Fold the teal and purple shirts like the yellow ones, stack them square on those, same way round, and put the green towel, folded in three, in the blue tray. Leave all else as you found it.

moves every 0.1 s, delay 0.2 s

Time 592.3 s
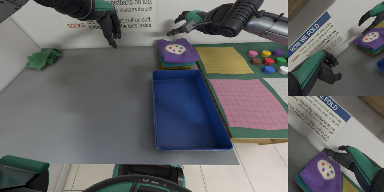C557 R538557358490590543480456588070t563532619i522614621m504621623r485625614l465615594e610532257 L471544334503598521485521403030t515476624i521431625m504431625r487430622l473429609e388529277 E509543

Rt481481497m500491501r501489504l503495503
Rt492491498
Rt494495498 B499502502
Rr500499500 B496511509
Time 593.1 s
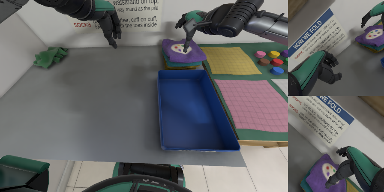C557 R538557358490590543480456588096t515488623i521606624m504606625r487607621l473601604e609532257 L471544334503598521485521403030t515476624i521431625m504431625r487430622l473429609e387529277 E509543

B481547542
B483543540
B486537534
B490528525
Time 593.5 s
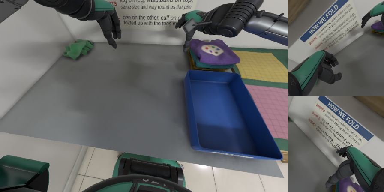C557 R538557358490590543480456588096t515488623i521606624m504606625r487607621l473601604e611532257 L471544334503598521485521403030t515476624i521431625m504431625r487430622l473429609e389529277 E509543

B494516514
hold
hold
hold
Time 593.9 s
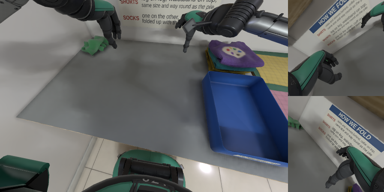C557 R538556358491590543479456588096t515488623i521606624m504606625r487607621l473601604e611532257 L471544334504598521485521403030t515476624i521431625m504431625r487430622l473429609e389529277 E509543

hold
hold
hold
hold
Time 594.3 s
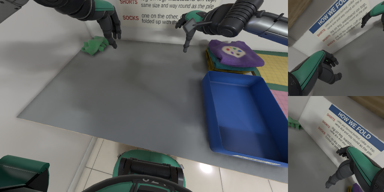C557 R538557358490590543480456588096t515488623i521606624m504606625r487607621l473601604e610532257 L471544334503598521485521403030t515476624i521431625m504431625r487430622l473429609e388529277 E509543

hold
hold
hold
hold
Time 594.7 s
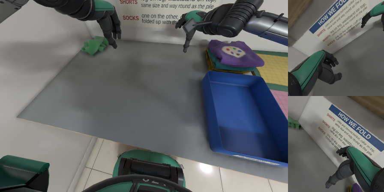C557 R538557358490590543480456588096t515488623i521606624m504606625r487607621l473602604e610532257 L471544334503598521485521403030t515476624i521431625m504431625r487430622l473429609e388529277 E509543

hold
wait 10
R493499498499499500500t500505501i500495501m500498500r500498500l500498501 L492502505t500502500i500498500m500498500r500499500l500498500
R485498496497498499500t500511501i500488501m500492500r500492500l500493503 L482505512t500503500i500497500m500497500r500497500l500497500
R475496494495497498500t500515501i500484501m500488500r500487500l500489505 L469508520499501500500l500497500
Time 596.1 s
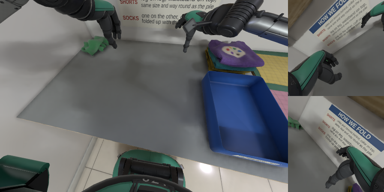C557 R537557358490590542479457588096t515489623i521605624m504606625r487607621l472601604e610532257 L471544335503598521485521403030t515476624i521431625m504430625r487430622l473428609e388529277 E509543

R469495493493497498500i500487500m500488500r500488500l500488504 L461510525498502500500
R465495492493496498500t500507501i500487500m500488500r500488500l500487502 L456511528
R465495491493496498500i500487500m500488500r500488500l500489500 L456512529499501501500
R464495491493496498500t500501498i500487500m500488500r500488500e479489519 L457512529499501501500
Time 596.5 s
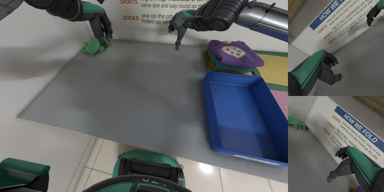C557 R526555355491594534474465590069t515505626i521587625m504591625r487592621l473585610e604530264 L456548344504598519484519403035t515478624i521428625m504428625r487427622l473425609e381530268 E509543

R464496491493496498500t500507499i500494500m500488500r500488500l499495499e477488519 L458513529499501500500
R462498491493496498500t500510500i500495500m500489500r500489500 L459514529499500500500
R461499491494497498500t500511500i500497500m500495500r500495500 L459516530498498500500
R459499491495497498500t500511500m500496500r500496500 L461517531498496500500
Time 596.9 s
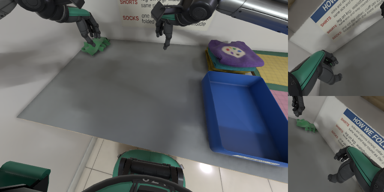C557 R512554351492597524468474591050t515510624i521575625m504576625r487577622l472576609e595526271 L439553356503599517482517403035t515478624i521428625m504428625r487427622l473425609e378531263 E509543

R459499491495497498500t500507499i500496499 L462519531497495501500
R457500490495497498500t500501500i500499500e468493516 L463520530497494501500
R458499491496497499500t499500500i500501500e468492514 L464520530497494501500e507502511
R465499492497497499500t500510499i500496500m500497500 L470517525498495500500
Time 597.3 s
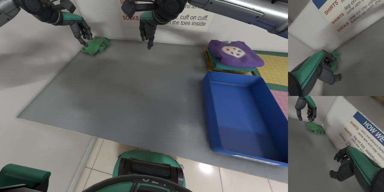C557 R495554347494598517464482592037t515520624i521571625m504573625r487573621l472575609e583524278 L423561368502599512488512401035t515478624i521428625m504428625r487427622l473425609e380533265 E509543

R474499494498498499500t500502500i500501500m500500501 L478511518499497500500
R487500496t500505499i500498500m500499500 L489506509500498501500
R495499498499499500500t500497501i500503501m500501500
hold
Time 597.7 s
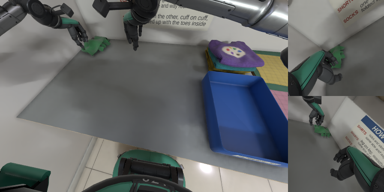C557 R484554344495599513461486591032t515524624i521571625m504571626r487573621l472575609e574522282 L414567376501600510493510401035t515478624i521428625m504428625r487427622l473425609e382533268 E509543

Rm500501500
R500500500t500499500
hold
hold
R499500500 L499499500
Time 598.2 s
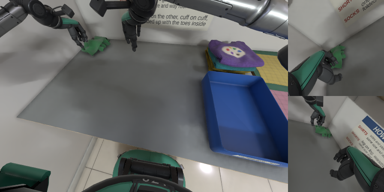C557 R484554345494599512461486591035t515522625i521572626m504572625r487573621l472575609e574522282 L414567376500599510493510401035t515478624i521428625m504428625r487427622l473425609e382533269 E509543

hold
hold
hold
L499504503500499500500t500498500i500502500m500502500r500503500l500502500
L497508508499498500500t500496499i500501500m500501500
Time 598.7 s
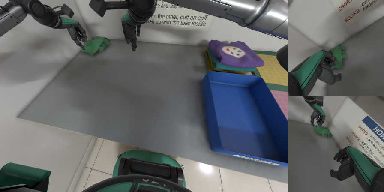C557 R483554345494599512461486591035t515521625i521572626m504572625r487573621l472575609e574522282 L413566376500599510493510401035t515478624i521428625m504428625r487427622l473425609e382533269 E509543

L495515514498497500500t500490499i500503500m500502500
L494518519498496500500t500499500i500499500m500499500
R500500500 L494520521498496500500t500496499i500502500m500501500
L494520520499495500500t500504500i500500501
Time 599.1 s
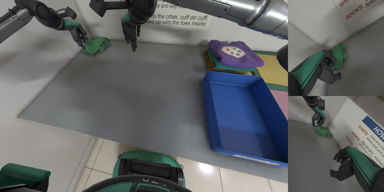C557 R483554345494599512461486591036t515521625i521572626m504572625r487573621l472575609e574522282 L412572381500600508497508400027t515472624i521430625m504429625r487430622l473427609e385535273 E509543

L494521519499495500500
L494522517499495500500t500504501
L495523516499496500500
L496524514499496500500i500500499
